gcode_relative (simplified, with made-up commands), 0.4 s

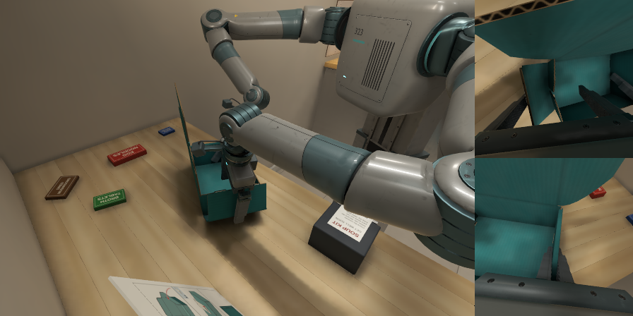R 559 -136 905, 57 -2 -82, -4 -100 0, 9. L 576 113 946, -1 -26 -97, -4 -97 26, 128. Base. Camera 727 563 1405, -28 -77 -57, -94 33 2

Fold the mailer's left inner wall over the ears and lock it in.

T1 G91 G1 X0.1 Y-0.3 Z-0.1 A0.0 B0.0 C0.0 S7.9
T2 G91 G1 X-1.3 Y-19.1 Z33.4 A-15.7 B0.5 C0.2 S127.7
